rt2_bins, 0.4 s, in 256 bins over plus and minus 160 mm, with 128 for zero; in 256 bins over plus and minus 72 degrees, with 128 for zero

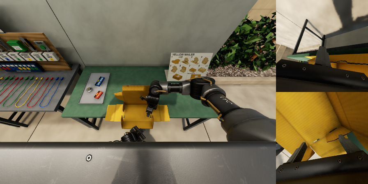R 430 -100 82, 5 -1 -100, 94 -35 5, 98. L 280 -46 12, 43 -52 -74, 77 64 0, 0. Base. Head 0 56. Camera 120 0 811, 56 0 -83, 0 -100 0

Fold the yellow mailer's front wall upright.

0 128 128 128 128 128 128 28 147 128 153 128 128 128 254 128 128 128 128 128
